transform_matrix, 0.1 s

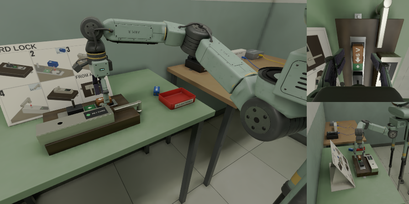R 717 260 915, 0 0 -100, -100 9 0, 73. Base. Camera 142 446 1239, 68 -52 -53, -60 -80 2
matrix: -0.092 -0.996 0.000 0.717 -0.996 0.092 0.000 0.260 0.000 0.000 -1.000 0.915; gripper: 0.073
base: 0.000 0.000 0.000

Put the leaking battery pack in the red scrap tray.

matrix: -0.091 -0.996 0.001 0.717 -0.996 0.091 -0.003 0.260 0.002 -0.001 -1.000 0.901
